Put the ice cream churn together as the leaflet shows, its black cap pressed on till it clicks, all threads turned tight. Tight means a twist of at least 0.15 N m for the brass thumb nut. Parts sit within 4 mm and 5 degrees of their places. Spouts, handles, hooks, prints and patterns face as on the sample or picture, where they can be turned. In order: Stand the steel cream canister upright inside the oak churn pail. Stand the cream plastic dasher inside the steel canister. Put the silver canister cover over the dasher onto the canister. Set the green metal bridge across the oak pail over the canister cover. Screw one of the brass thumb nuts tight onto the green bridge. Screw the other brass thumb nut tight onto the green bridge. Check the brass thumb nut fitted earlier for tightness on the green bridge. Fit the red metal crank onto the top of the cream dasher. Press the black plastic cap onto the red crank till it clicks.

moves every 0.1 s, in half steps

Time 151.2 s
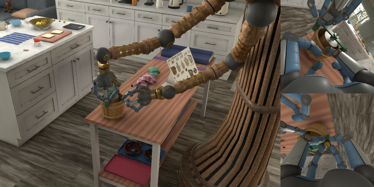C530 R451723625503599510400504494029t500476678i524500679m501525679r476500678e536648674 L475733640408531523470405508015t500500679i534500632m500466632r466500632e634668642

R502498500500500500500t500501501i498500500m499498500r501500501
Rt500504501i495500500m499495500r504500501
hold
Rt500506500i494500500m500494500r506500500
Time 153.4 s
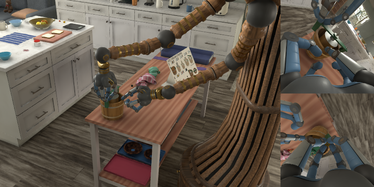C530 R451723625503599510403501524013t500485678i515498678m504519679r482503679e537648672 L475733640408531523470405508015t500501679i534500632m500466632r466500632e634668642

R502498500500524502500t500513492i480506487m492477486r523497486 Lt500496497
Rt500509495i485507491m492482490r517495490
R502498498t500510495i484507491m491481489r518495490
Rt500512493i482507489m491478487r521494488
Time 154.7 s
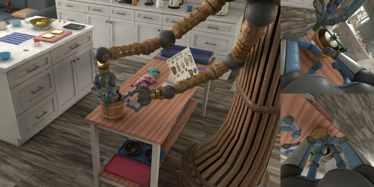C530 R450723625503599510413498549014t500485678i515499678m503519679r482504679e537649672 L475732640408531523470405508015t500500679i534500632m500466632r466500632e634668642

hold
Rt501512493i482507489m490478487r521491487 Lt500498498
R504498499500494498500t500505497i492504496m496491495r509496495 Lt500496498
R504498499500482498500t500499500i500499500m500501500r499500500
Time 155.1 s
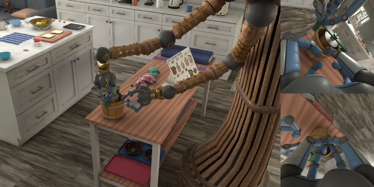C530 R451723625503599510412498547014t500485678i515499678m503519679r482504679e537649672 L475733640408531523470405508015t500501679i534500632m500466632r466500632e634668642

R502498498500476498500i501500500
R502498500499478496500t500498500i502500500m500502500r499500500
R502498500499482496500t500498499i502500499m500502499r499500499 Lt500497498
R502498500500484498500t500495499i505500499m500504499r496499499
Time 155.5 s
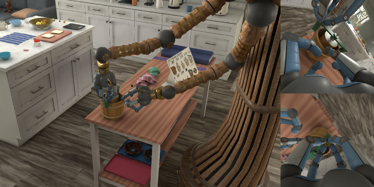C530 R451723625504599510405500532019t500483678i518499678m504522679r479504679e537648673 L475732640408531523470405508015t500500679i534500632m500466632r466500632e634668642

R502488500t500493500i507501500m498505499r494497499
R502472498t500494501i506501501m497503500r496497500
R504452503500498500500
R505434509r500499501
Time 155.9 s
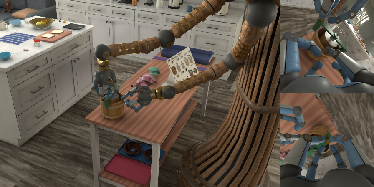C530 R451719625503599510404500528029t500476678i523500678m501525678r475501679e537648674 L475733640408531523470405508015t500500679i534500632m500466632r466500632e634668642

R512426526500492500500
R521428548498486498500m499499500r501499500
R530444569499478496500
R535462586499470496500e517528573 Lt500496497
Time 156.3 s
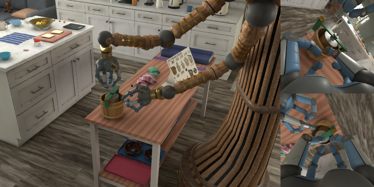C530 R454702635502600509402501517029t500476678i524500678m500525679r475500679e539652684 L475733640408531524470405508015t500501679i534500632m500466632r466500632e634668642

R539482591499466496500
R535492588499466496500e525524575
R535502586501464494500e521514584
R539508591499458494500e524510595 Lt500495497
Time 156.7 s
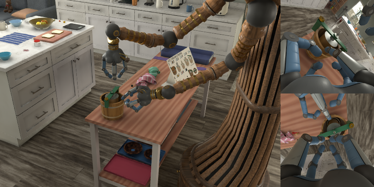C530 R462700654502600509400502491029t500476678i524500678m500525679r475500679e545659702 L475733640408531523470405508015t500501678i534500632m500466632r466500632e634668642

R540514597499454494500e534514592
R539518599499452494500e544518582
R540522597497450493500e549522572 Lt500494497
R540524595497450495500e552520569 L502500498
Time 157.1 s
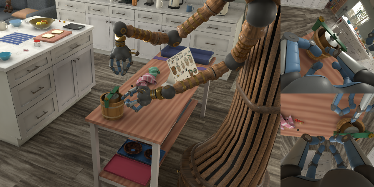C530 R469703673501600508408504460029t500476678i524500678m500525679r475500679e555664721 L475733640408531523470405508015t500500678i534500632m500466632r466500632e634668642

R540526595499450496500
R540526595499450496500
R540528593499448496500 Lt500495498
R538530593499448496500
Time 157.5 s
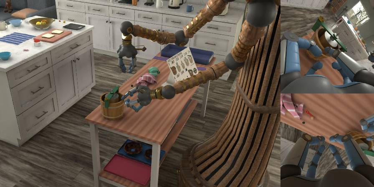C530 R478709694501600506430505428029t500476678i524500678m500525679r475500679e569668734 L475732640408531524470405508015t500500678i534500632m500466632r466500632e634668642

R538530593499448496500e556502559
R539532591499448496500e556498559 Lt500496498
R537532591498448498500
R537532591498450498500 Lt500496497
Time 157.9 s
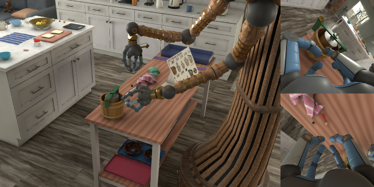C530 R487717717501600504469504405029t500476678i524500678m500525679r475500679e583669747 L475732640408531524470405508015t500500679i534500632m500466632r466500632e634668642

R538534593498450498500 Lt500495497
R538534593498450498500 Lt500496497
R539534591498452498500 Lt500495497
R537536589498454500500
